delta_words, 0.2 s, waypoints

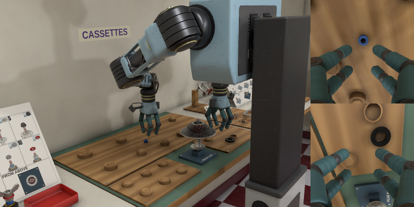R 254 458 1279, 0 100 0, 63 0 -78, 37, tips 18 -26 131, 19 27 131, -19 27 131, -19 -26 131. L -41 479 1299, 0 100 0, -47 0 88, 29, tips 19 23 131, 19 -23 131, -19 -23 131, -19 23 131. Base. Camera 530, -1 27 96, 100 4 0

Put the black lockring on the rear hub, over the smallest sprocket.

R right 39 down 16 near 9 ccw 7t500500500i500500499m500500499r500499499 L right 0 cw 1 close 1i500501500m500500500r500499500 B500500500
